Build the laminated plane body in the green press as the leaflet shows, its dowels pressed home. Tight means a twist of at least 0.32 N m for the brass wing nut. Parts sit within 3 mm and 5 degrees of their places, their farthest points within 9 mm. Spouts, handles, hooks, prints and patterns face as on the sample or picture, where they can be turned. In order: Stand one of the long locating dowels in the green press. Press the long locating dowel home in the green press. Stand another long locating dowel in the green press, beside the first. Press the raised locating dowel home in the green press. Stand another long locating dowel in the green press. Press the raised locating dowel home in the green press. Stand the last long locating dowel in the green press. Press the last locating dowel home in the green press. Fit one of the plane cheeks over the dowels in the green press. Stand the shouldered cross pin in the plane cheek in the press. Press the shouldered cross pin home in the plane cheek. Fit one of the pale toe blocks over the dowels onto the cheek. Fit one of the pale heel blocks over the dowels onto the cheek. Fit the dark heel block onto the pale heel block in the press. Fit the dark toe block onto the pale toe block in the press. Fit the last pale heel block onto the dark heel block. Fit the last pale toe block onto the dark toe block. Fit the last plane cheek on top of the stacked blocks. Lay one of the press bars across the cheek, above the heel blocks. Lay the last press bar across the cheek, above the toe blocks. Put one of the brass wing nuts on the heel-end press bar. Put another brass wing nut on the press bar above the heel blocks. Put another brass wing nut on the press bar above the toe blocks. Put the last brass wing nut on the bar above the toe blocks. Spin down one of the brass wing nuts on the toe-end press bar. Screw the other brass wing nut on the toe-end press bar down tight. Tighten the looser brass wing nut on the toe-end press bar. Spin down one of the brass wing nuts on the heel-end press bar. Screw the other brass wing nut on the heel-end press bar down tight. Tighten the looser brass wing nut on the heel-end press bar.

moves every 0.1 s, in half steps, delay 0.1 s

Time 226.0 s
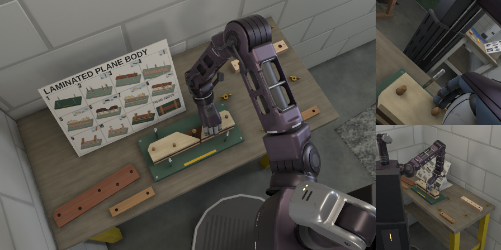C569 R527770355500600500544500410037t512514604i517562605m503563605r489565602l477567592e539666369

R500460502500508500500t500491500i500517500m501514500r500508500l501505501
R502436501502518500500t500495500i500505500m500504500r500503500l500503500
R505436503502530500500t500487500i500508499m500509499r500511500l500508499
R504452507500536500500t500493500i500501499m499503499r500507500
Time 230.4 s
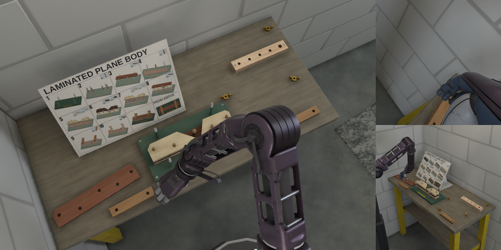C569 R498755294500600500423500436068t512499605i517580606m504580605r489580603l477581589e545653308

hold
hold
hold
hold
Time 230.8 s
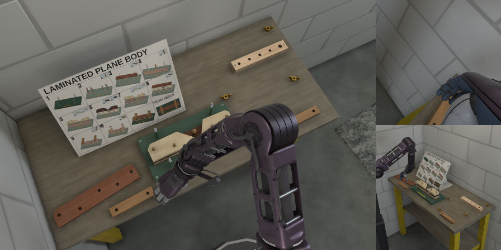C569 R497756295500600500423500436068t512499605i517580606m504580605r489580603l477581589e544653307

hold
hold
hold
hold
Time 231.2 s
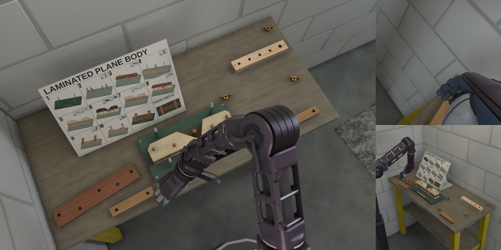C569 R497755294500600500423500436068t512499605i517580606m504580605r489580603l477581589e545653307

hold
R487504497500510500500
R473508498500520500500
R459514501500528500500
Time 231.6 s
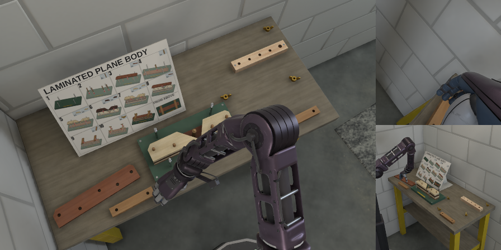C569 R496756294500600500421500439068t512499605i517580606m504580605r489580603l477581589e545654307

R451518501500534500500
R447518500500538500500
R446518498500540500500
R447518500502540501500
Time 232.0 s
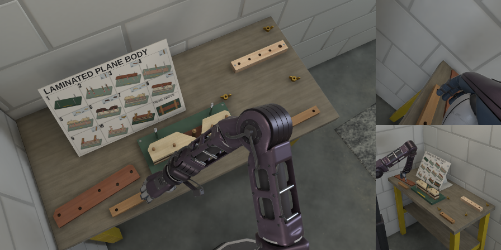C569 R486759295501600499408500460068t512499605i517580606m504580605r489580603l477581589e544660311

R445518501502540501500
R445518501500540502500
R445518501500538502500
R444520499502540500500
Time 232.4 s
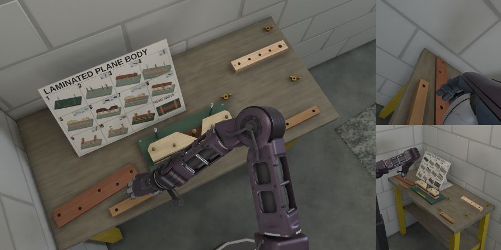C569 R475764295500600499401500487068t512499605i517580606m504580605r489580603l477581589e545674317

R445518501502540500500
R447518500500540500500
R447518502500538502500
R445520503502538501500
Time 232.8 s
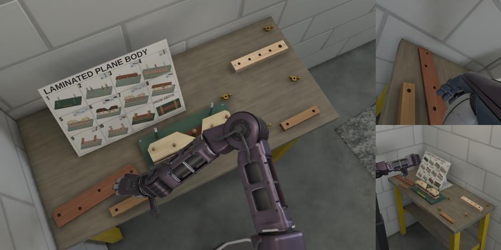C569 R463767296501600499401501516068t512499605i517580606m504580605r489580603l477581589e540688318

R445520503502538501500
R447520500502540500500
R447518500500540500500
R447518500500540500500
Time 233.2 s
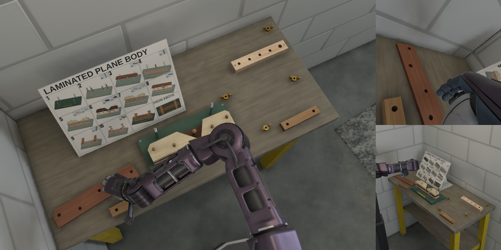C569 R452772297501600500409501542068t512499605i517580606m504580605r489580603l477581589e533703316

R447518500502540501500
R447520500502540501500
R445520503502538501500
R448518504500538500500
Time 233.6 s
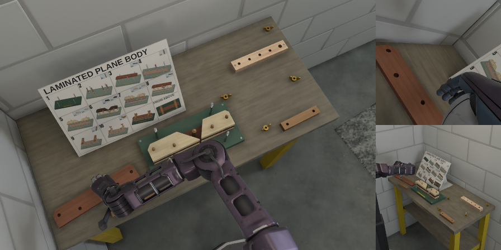C569 R441776297500600500425500566068t512499605i517580606m504580605r489580603l477581589e522717309

R451516501500536500500
R461512499502530501500
R473510500502520501500
R488504501502510501500
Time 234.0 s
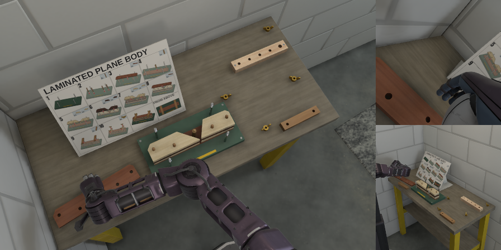C569 R432779298500600500442500581068t512499605i517580606m504580605r489580603l477581589e512725299

hold
hold
R501498498500500500500
hold
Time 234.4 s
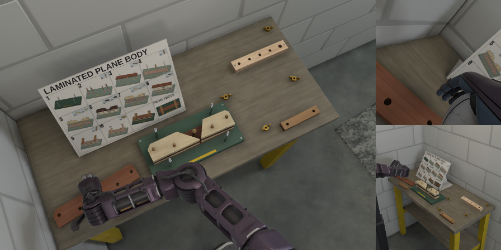C569 R431779298500600500444500583068t512499605i517580606m504580605r489580603l477581589e510727296

hold
R503516503
R504532507
R503540505
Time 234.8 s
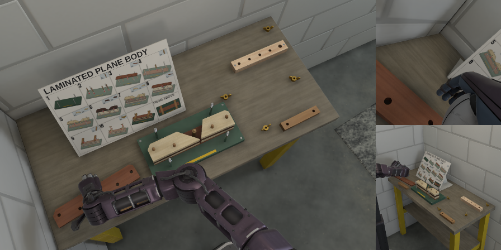C569 R431782298500600500444500583068t512499605i517580606m504580605r489580603l477581589e510727296

R502538500
R503536497
R501530498
R502516500
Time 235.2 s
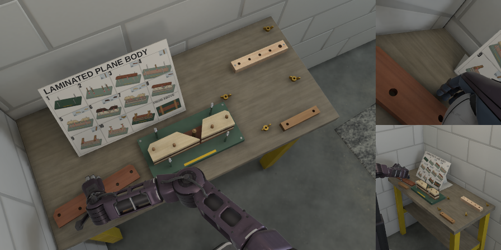C569 R431790299500600500444500583068t512499605i517580606m504580605r489580603l477581589e510731293

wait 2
Rt500504500i500496500m500495500r500496500l500496502
hold
R501500498t500504500i500496500l500496502
R501500498t500504500i500496500m500495500r500496500l500496501
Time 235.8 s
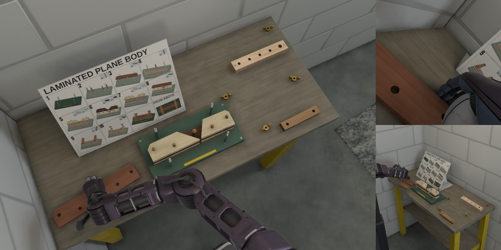C569 R431791299500600500444500583063t512502605i517577606m504578605r489577603l477578591e510731293

Rt500504500i500496500m500495500r500496500l500496501
Rt500504500i500496500m500495500r500496500l500495500
Rt500499500i500496500m500495500r500496500l500498499
Rt501500500i500501500m499500500r500500499
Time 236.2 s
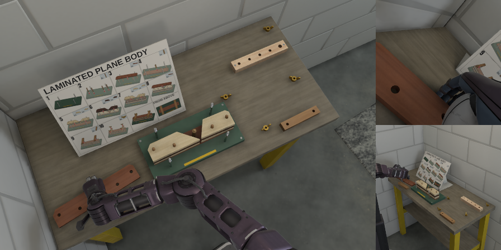C569 R431791299500600500444500583057t512504605i517574605m504574605r489574602l478571593e510731293

Rt501509500i500497500m500498500r500500499
Rt501519499i500494500m500497500r500499500
Rt501524498i500489500m500495500r500497500
Rt500521498m500494500r501496500
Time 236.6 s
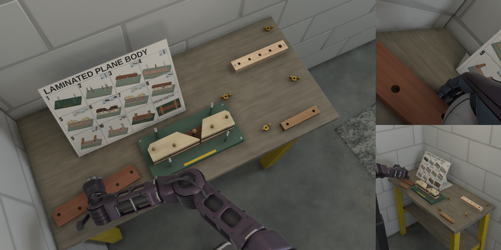C569 R431791299500600500444500583055t513506605i517573605m503573605r489573602l477571591e510731293

Rt500521497i500487499m500492499l500498500
hold
Rr500496500
hold
R501490498
R504470499
R512446506
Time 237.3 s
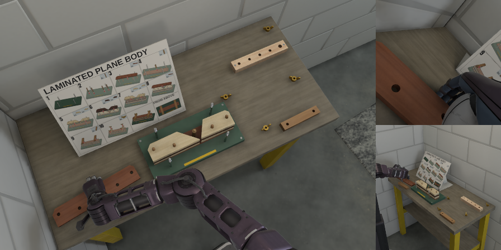C569 R431791299500600500444500583054t513506604i517572605m503573605r489573602l477569591e510731293

R528426516500502500500
R545412524e536438559
R554404530500504500500e542416566
R564410536t499522497i500489499e552414564
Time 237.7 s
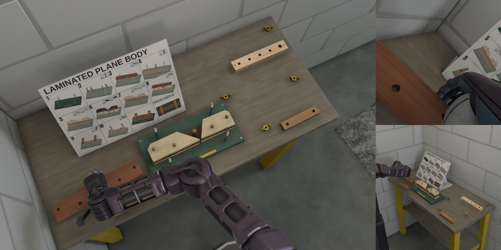C569 R436777302500600500445500583054t513506604i517572605m503573605r489572602l477569591e514724301

R574422542498504500500e563416559
R583438548498504500500
R592456552500506498500
R597472555
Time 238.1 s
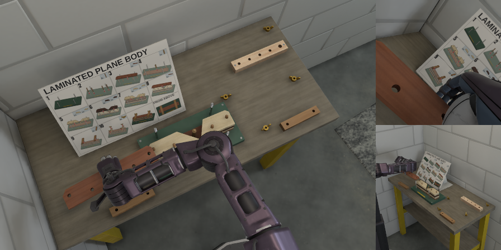C569 R450762310499600500447500585054t512506604i517572605m503573605r489573602l477569591e526706313

R600482559500504500500
R600488557500504500500
R600490557500506498500
R598494557500506498500
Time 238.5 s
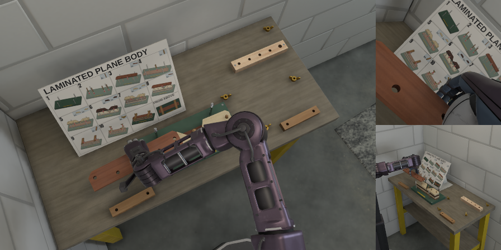C569 R469758322499600500450500586054t512506604i517572605m503573605r489573602l477569591e543688319

R598496559500506500500
R600502559500504500500
R598508557500504500500
R593514554500506498500
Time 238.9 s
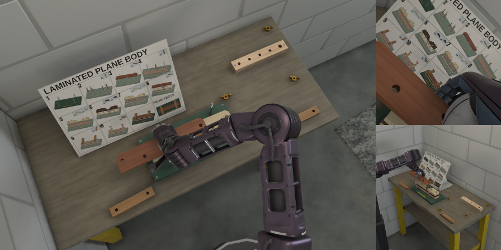C569 R492758336499600500453500588054t512506604i517572605m503573605r489573602l477569591e558670316

R586518550
R567520540
R542522523500502500500
R521518511
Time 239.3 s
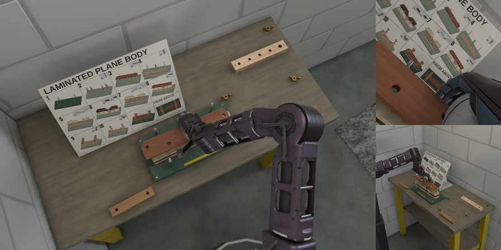C569 R507761345500600499455500589054t512506604i517572605m503573605r489573602l477569591e563668315

R506510501
hold
hold
hold
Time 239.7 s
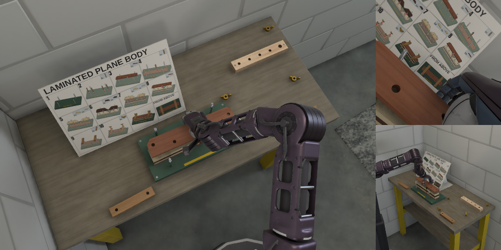C569 R510764347500600499456500590054t512506604i517572605m503573605r489573602l477569591e564669315

R498500499501500498500
R498506499
R495510497503498497500
R495510497503496497500
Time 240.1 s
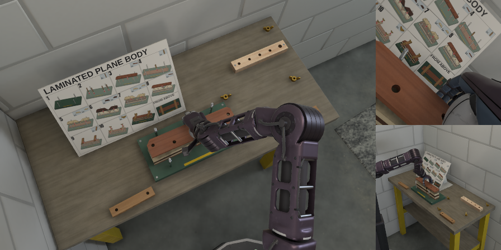C569 R510765347501600500456500590054t512506604i517572605m503573605r489573602l477569591e564669316

R496506499
R498504499
R499502496
R499502494
